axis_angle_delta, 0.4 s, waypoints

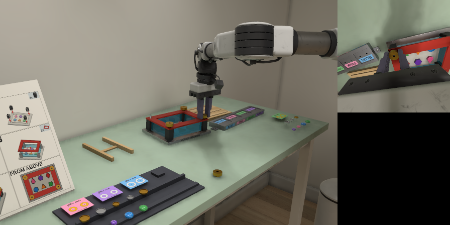R 725 96 72, 0 0 -100, 17 99 0, 25. Base. Camera -21 1127 499, 63 -71 -32, -74 -67 3

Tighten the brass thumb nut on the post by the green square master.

position: 0.0 0.0 0.0; rotation: 0.00 0.00 -1.00 5.3; gripper: 1.4
base: 0.0 0.0 0.0
